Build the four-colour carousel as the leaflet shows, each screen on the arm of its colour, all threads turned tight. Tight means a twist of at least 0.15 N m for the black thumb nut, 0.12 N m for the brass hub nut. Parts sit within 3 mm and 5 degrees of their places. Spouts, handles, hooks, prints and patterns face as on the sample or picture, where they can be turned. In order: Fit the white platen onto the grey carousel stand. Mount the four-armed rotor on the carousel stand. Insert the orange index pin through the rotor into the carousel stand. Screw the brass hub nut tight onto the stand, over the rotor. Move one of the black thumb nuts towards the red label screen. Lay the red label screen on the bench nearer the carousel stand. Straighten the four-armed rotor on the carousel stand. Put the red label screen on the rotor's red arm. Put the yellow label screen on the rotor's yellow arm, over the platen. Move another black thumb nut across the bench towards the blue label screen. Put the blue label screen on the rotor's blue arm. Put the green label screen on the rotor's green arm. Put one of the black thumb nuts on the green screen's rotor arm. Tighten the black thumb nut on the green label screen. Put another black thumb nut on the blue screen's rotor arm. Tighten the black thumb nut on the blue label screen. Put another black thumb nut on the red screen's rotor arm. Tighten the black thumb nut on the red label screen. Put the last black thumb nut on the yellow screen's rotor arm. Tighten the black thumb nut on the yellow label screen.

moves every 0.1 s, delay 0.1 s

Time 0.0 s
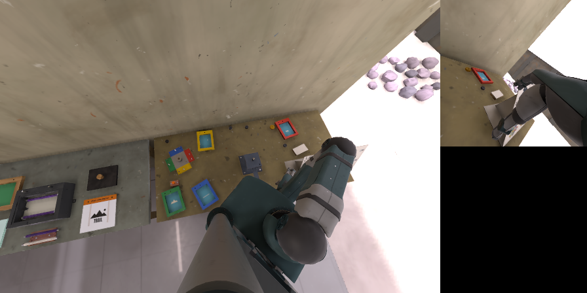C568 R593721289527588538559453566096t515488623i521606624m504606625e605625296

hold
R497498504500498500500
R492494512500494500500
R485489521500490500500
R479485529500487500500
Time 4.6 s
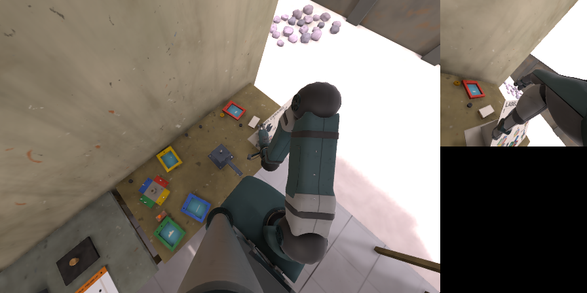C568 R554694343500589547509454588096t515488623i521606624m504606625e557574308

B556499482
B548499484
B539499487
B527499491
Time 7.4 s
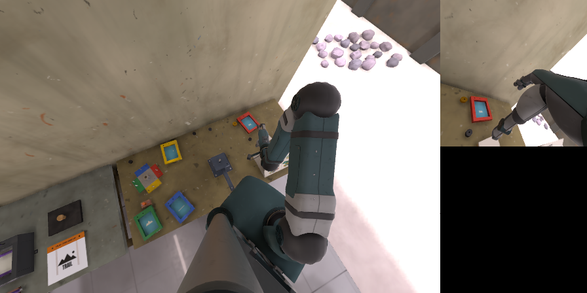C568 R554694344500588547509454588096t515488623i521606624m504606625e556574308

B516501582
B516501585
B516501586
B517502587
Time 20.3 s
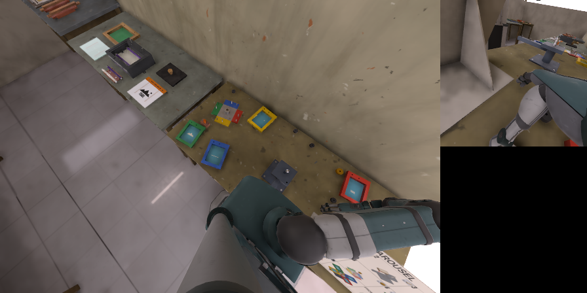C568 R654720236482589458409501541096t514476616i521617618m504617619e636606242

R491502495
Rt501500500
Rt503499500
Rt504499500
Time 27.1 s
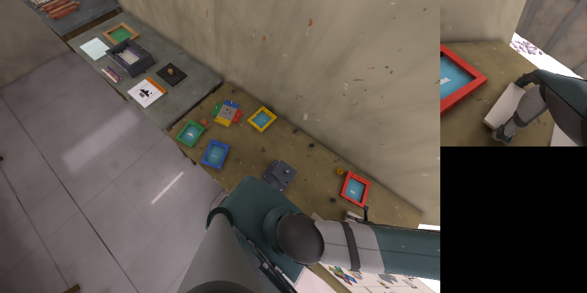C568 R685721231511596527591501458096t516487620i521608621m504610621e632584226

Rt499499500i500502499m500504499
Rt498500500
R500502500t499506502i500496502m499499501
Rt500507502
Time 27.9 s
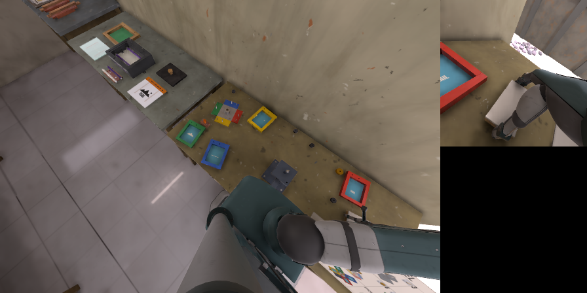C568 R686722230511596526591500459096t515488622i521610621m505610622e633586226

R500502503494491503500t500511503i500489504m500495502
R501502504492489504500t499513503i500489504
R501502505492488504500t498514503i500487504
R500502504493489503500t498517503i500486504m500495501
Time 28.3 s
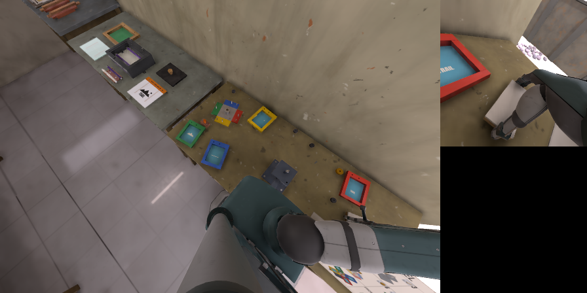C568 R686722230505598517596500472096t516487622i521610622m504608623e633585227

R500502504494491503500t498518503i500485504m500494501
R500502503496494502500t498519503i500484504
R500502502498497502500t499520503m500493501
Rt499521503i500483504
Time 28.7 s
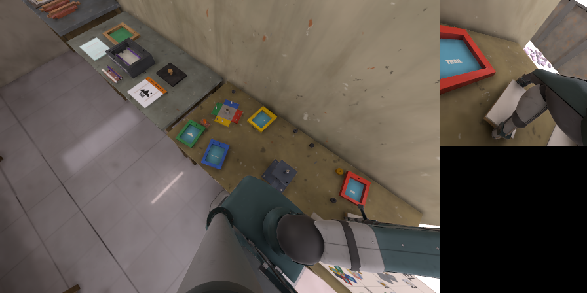C568 R686722230501599510598501482096t515488622i521610622m504608624e633585228

Rt500522503i500482505m500492501
hold
Rt499524503i500480505
R499500502e501499501
R499495501e501494501
R500489501e501488500
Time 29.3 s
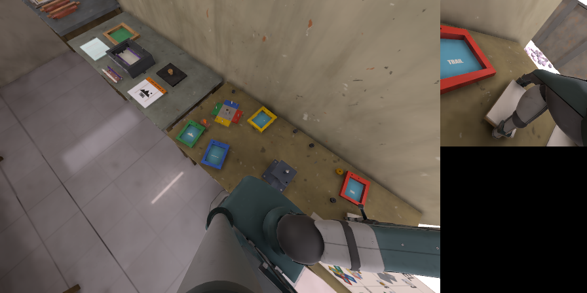C568 R685723231500599510598502482096t515489623i521610622m504609624e633585228

R500482500e500483500
R500477500e499478500
R500473500e498474500
R500474500e498475500
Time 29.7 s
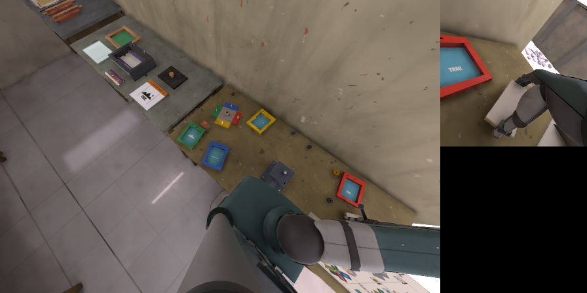C568 R685722231500599510598502482096t514489623i521610622m504609623e632586228

R500480500e500481500
R500480500t501522503e500481500
R500480500e500481500
R500481500e500481500
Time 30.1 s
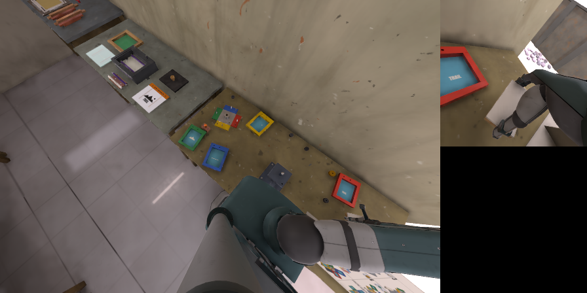C568 R685721231500599510598502482096t515489623i521610622m504609623e632584228

R500482500e501482500
R500480500e501480500
R500477500e500477500
R500476500e500477500
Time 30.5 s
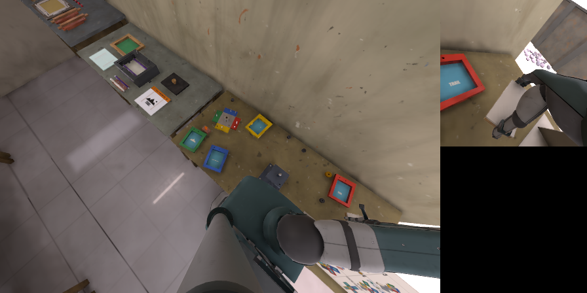C568 R685721231500599510598502482096t515489623i521610622m504609623e632585228

R500478500e500478500
R500479500i499478505e500479500
R500479500e500479500
R500478500e500479500
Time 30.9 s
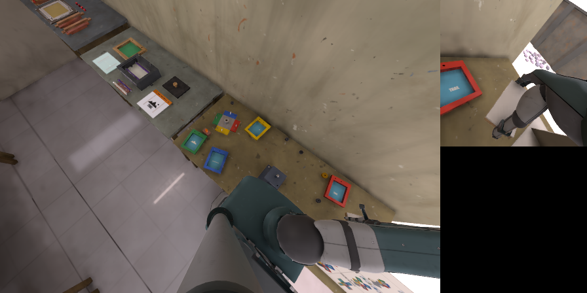C568 R685721231500599510598502482096t515489623i521610622m504609623e632585228

R500478500e500479500
R500479500e500479500
R500479500e500479500
R500480500e500480500
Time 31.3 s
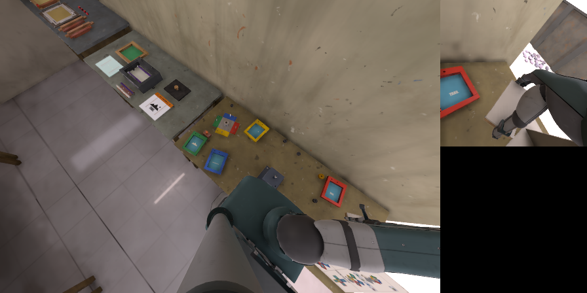C568 R685721231500599510598502482096t515489623i521610622m504609623e632585228

R499483500e501483500
R499488500e502487500
R500493500
hold
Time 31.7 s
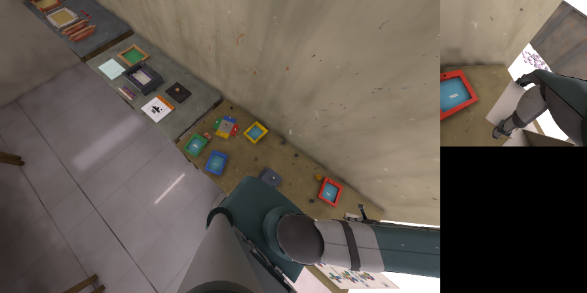C568 R685723231500599510598502482096t515489623i521609622m504609623e633586228

hold
hold
Rt501522499i500484501m500484501
R500500500t500496499i501501499m500494501
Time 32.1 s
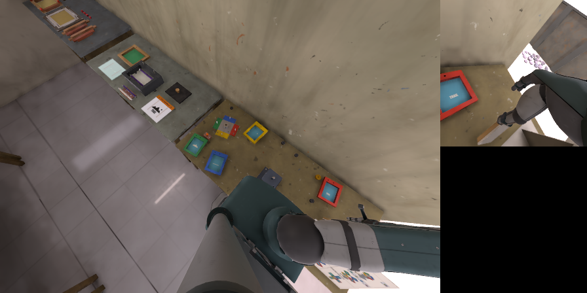C568 R685722231500599510598502482069t515510626i520589627m504600625e633585228

Rt500501499i501503499m500494501
Rt499505499i501503499m500495500
Rt500500499m500495499
Rt500502499m500495499
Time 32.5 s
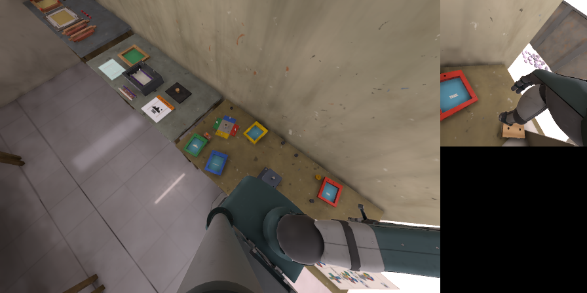C568 R685723231500599510598502482057t515517625i521588626m504590626e633585228

Rt500503500i500497500m500495500
Rt500503500i500496500m500495501
Rm500495500
Rt500503500i500496500m500495500
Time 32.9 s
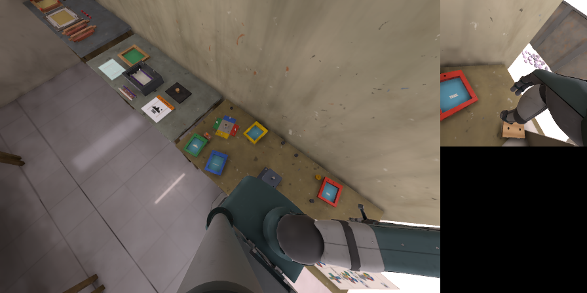C568 R685723231500599510598502482050t515519625i521584626m505584625e633585228

Ri500496500m500495500
Ri500496500m500495500
Rt500503500i500495500m500495500
Rt500503500i500495500m500495500
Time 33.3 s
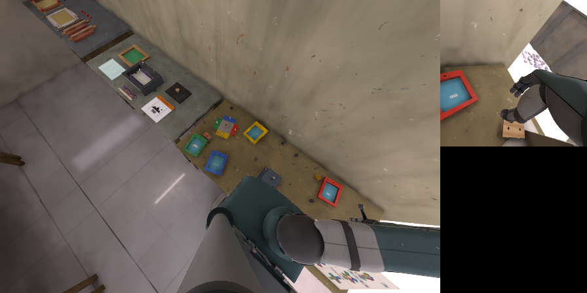C568 R685723231500599510598502482043t515521625i521579626m505578625e633585228

Rt500504500i500494500m499495500
Rt500504500i500494500m499495500
Rt500504500i500494500m500495500
Rt500504500i500493500m500495500
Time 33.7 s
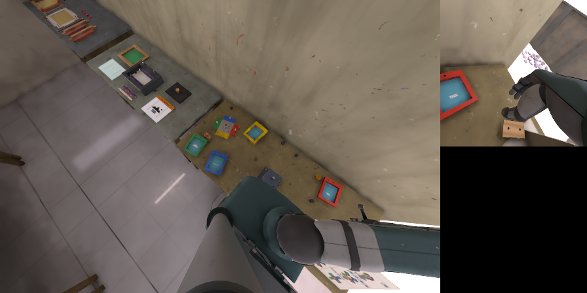C568 R685723231500599510598502482032t515525625i521572626m504572625e633585228

Rt500504500i500493500m500495500
Rt500504500i500493500m500495500
Rt500504500i500493500m500495500
Rt500504500i500493500m500495500
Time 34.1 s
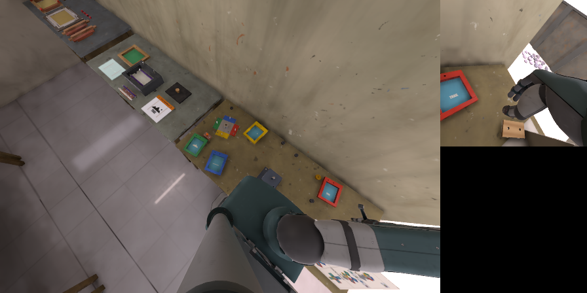C568 R685723231500599510598502482020t516530625i521564626m504566625e633585228

Rt499505500i500493500m500495500
Rt499505500i500493500m500495500
Rt500505500i500493500m500495500
Rt500505500i500494499m500495500
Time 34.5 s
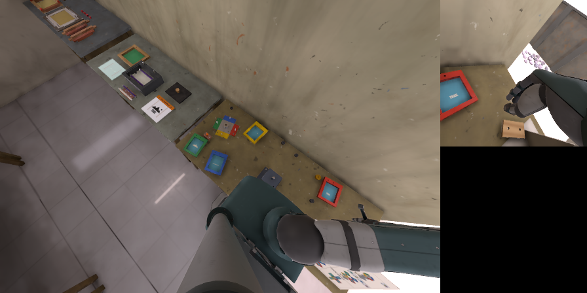C568 R685723231500599510598502482008t515535625i521556626m504560625e633585228

Rt500505500m500495500
R501500500501501500500t500493500i500509500m500507500
R503501498502504501500t500479500i500522501m500515500
R507502496504507502500t500468499i500532500m500529500
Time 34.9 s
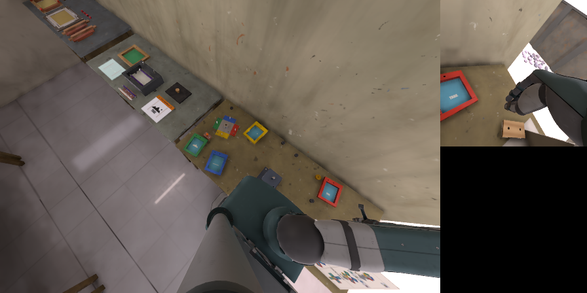C568 R686723231500599512598503480015t515532625i521560626m504562625e633585227

R510503494506510503500t500462500i500537500m500532501
R512504492508513504500t500464497i500541495m500540498
R514504491509515504500t500471493i500534491m500533494
R514504491509515504500t500479492m500523493
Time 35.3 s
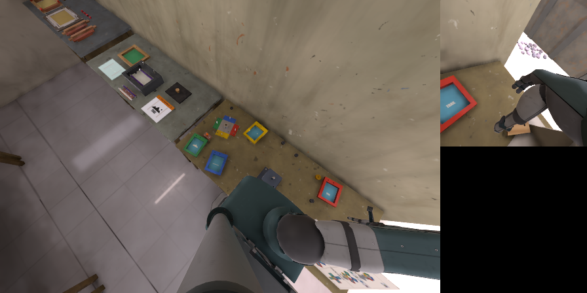C568 R690724228497598521593510466094t515492624i522602625m504601626e633587226

R513505490508515504500t500488494
R513505490508516504500t500495497
R512505490508517504500t500499499
R511505490508516504500
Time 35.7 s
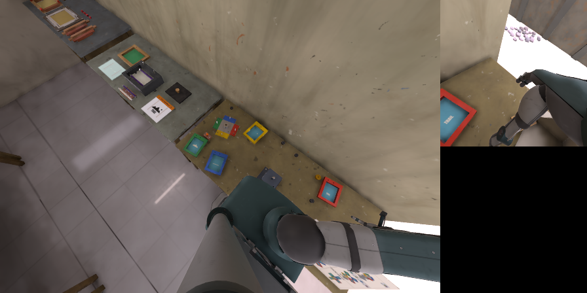C568 R696726225498594534582521447096t515478618i522616618m504617620e634591223

R510505490508516504500
R509505490508517503500
R508504490507517503500
R506505490507516504500
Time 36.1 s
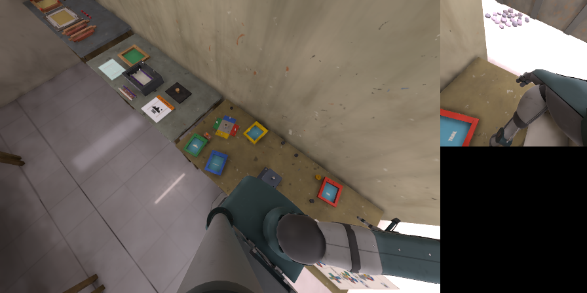C568 R700728222503589545565533432096t515478617i522616618m504617620e635595221

R506505490507516504500
R505505491507517504500
R503505491506517504500
R503505490506517504500
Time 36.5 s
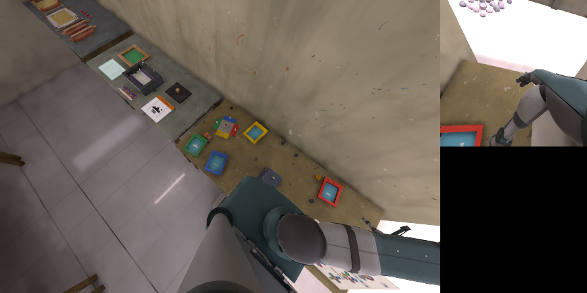C568 R703730218509584553544544422096t515478617i522616618m504617620e635599219

R502505490506517504500
R502505491506517504500
R502505491505517504500
R501505491505517504500
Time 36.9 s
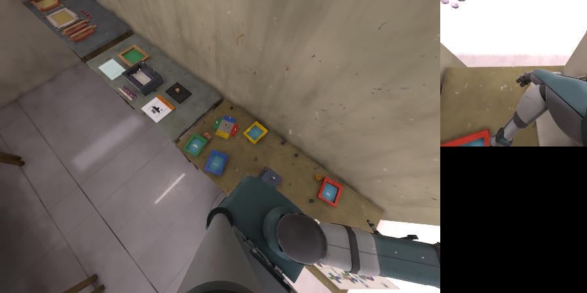C568 R704732215518581556520553418096t515478617i522616618m504617620e635603217

R501505491505517504500
R502505491504517504500
R501505492504517504500
R501505492504517504500
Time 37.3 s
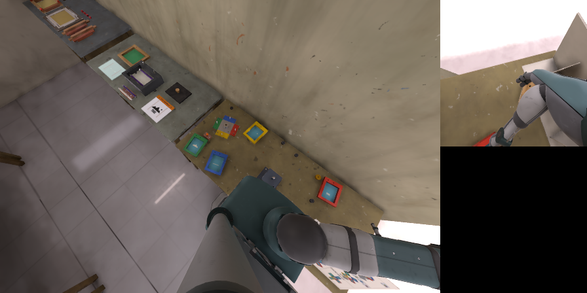C568 R705735211528578556496559420096t515478617i522616618m504617620e635607216

R500504492504517505500
R499505492504518505500
R498505492503518504500
R497505493503518504500
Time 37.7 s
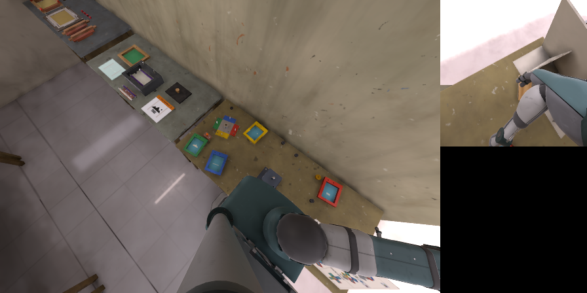C568 R706737207537577552471562428096t515478617i522616618m504617620e635611214

R496504493503518505500
R495504493502517505500
R494505493502517505500
R493505494502518505500
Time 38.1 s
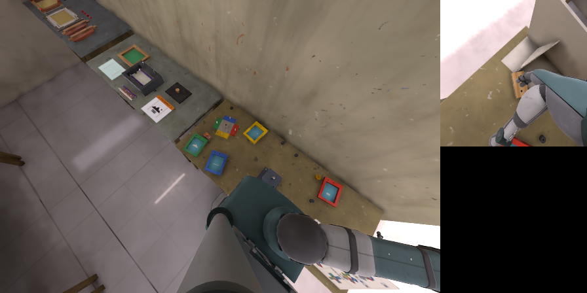C568 R704739204544578544449562441096t515478617i522616618m504617620e635614213

R492505495501518505500
R492504495501518505500
R491504495501517505500
R491504495500517505500
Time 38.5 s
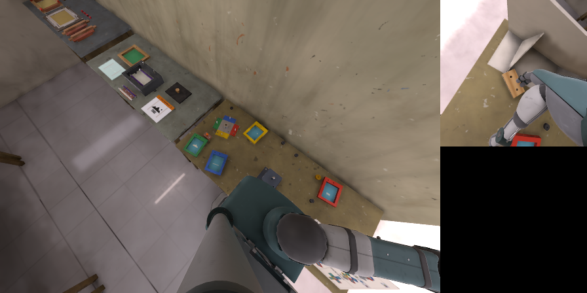C568 R701741201549581532430558458096t515478617i522616618m504617620e635616213

R492504496500515505500
R493503497500512504500
R495502498500509503500
R497502498500506502500
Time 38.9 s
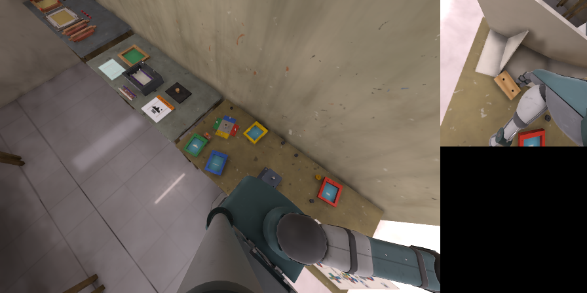C568 R698742199549584522420554474096t515478617i522616618m504617620e634618212

hold
hold
hold
R500503501e500502500
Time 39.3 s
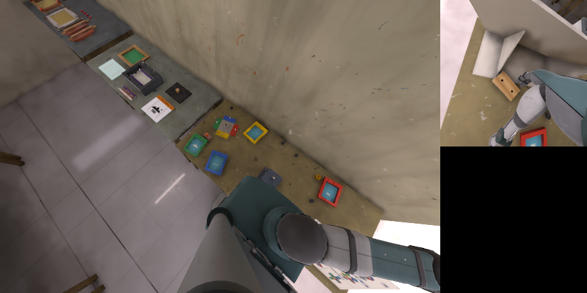C568 R697743198549585520418553477096t515478617i522616618m504617620e634619212

R500510500e500510500
R500518500e500518500
R500524500e500524500
R500526500e500526500
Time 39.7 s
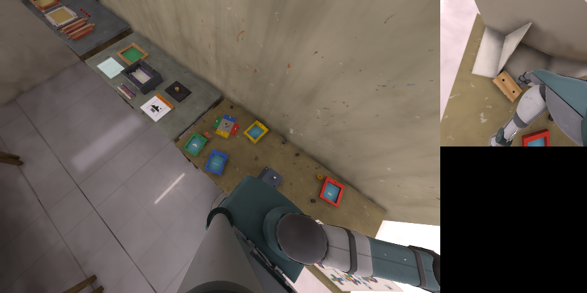C568 R697743199549585520418553477096t515478617i522616618m504617620e634618212

R500525500e500525500
R500520500e500519500
R500512500e500512500
R500504500
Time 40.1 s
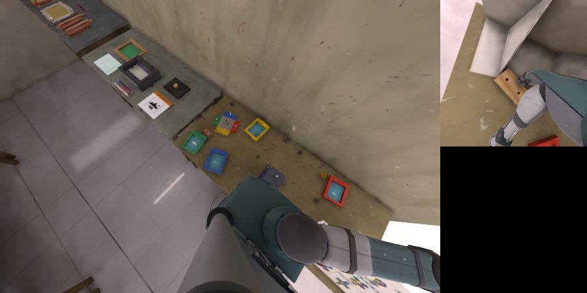C568 R697743199549585520418553477096t515478617i522616618m504617620e634619212

hold
hold
hold
R492504496
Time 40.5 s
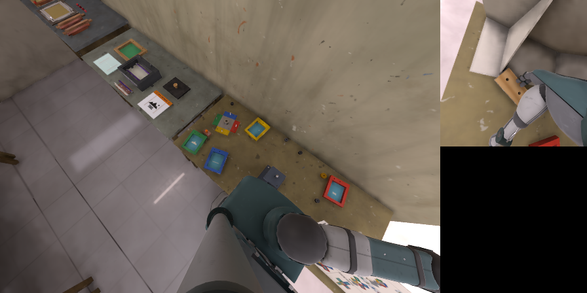C568 R697743198549585520418553477096t515478617i522616618m504617620e634620212

R485508493
R485511493
R490512495
R496513499
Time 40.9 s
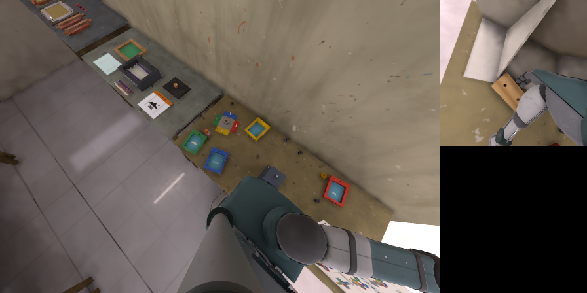C568 R692748196549585521418553477096t515478617i522616618m504617620e634620210

R501512502
R505507504500500499500
R507502506
R508500507499500498500
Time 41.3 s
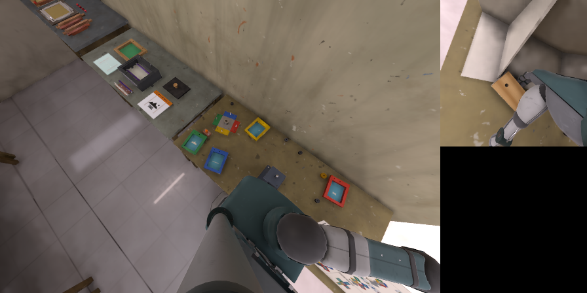C568 R693751197549585520419553477096t515478617i522617618m504617620e633624210

R508500507
R511499509499500498500
R514499512499500497500
R516499514499500495500
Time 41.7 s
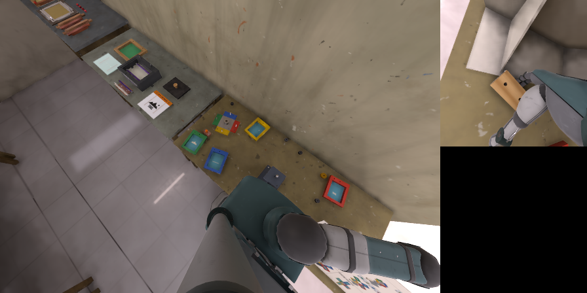C568 R697751201552583520420555476096t515478617i522617618m504617620e634625213

R516499515499500495500
R517499515499500495500
R517499515499500495500
R517499515499500494500
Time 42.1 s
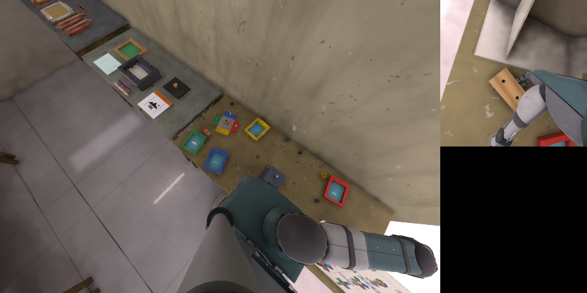C568 R705750207558580518424560475096t515478617i522617617m504617620e634627217

R516498515499500495500i499499501
R509496508500500496500
R501493502500500497500
R498483499500500497500
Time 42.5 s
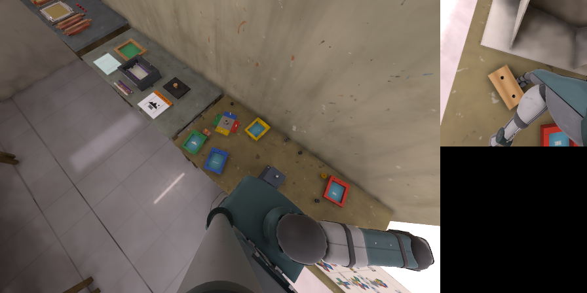C568 R710749211563576518428565475096t515477617i521616618m504617620e634628220

R498476500500500498500
R498476501500500498500
R499483501
R500491500
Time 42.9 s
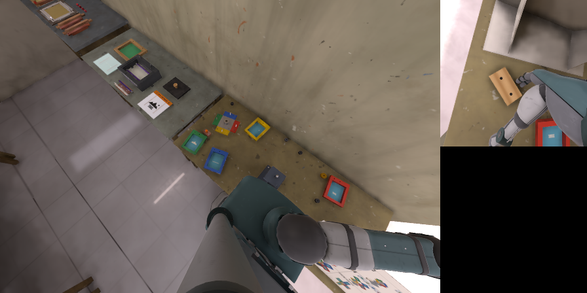C568 R709740211565574517431567475096t515477617i521616618m504617620e636616220

R500497499500500500500
hold
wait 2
Rt500501501i500499501m500493501
Rt500504503i498496503m500464499
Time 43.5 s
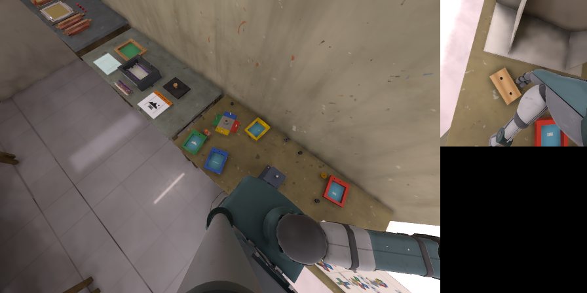C568 R709738211565574517431568475096t515477617i521616618m504617620e636613220

Rt500507504i496492504m501441482
Rt500509504i495491504m502439463
Rt500507503m502462457
hold
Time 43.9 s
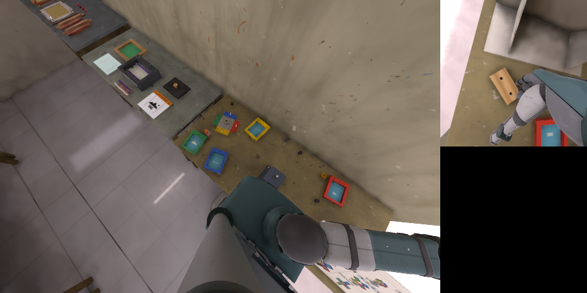C568 R709738211565574517431567475086t515483621i517609622m505559604e636614220

Rt500502501
Rm500499496
hold
hold
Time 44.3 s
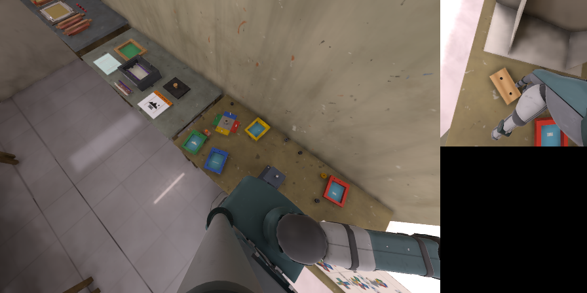C568 R709738211565574517431567475073t515488623i515606623m506544574e636614220

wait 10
R500500500499496499500t500510502i500488502
R500501500499492499500
R499501499498488498500t500509501
R500501498497485497500t500505500i500495500
